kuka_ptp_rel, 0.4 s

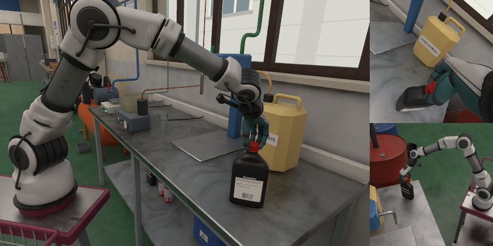R joints 100 30 26 91 23 39 -64, 454 -727 217, 0 1 -100, 85 -52 -1, 29, tips 14 24 123, 21 65 125, 4 71 125, -13 65 122. Camera -250 -627 508, 94 16 -31, 18 -98 3

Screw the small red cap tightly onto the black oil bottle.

PTP_REL {A1 -24.23, A2 -6.07, A3 -25.75, A4 7.12, A5 -11.93, A6 -14.90, A7 45.90}
GRIP(13.2)
SET_thumb({thumb_x 1.5, thumb_y 12.1, thumb_z -6.9})
SET_index({index_x 0.0, index_y -7.6, index_z -3.2})
SET_middle({middle_x -0.2, middle_y -5.2, middle_z -1.5})
SET_ring({ring_x 0.5, ring_y -2.4, ring_z -1.0})
